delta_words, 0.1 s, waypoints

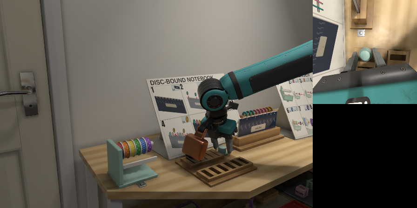R 238 340 786, 28 91 29, 72 0 -70, 44. Base. Camera 371, 0 22 97, 100 0 0

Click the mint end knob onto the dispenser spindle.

R up 1 tipaway 0 close 3 B501499500
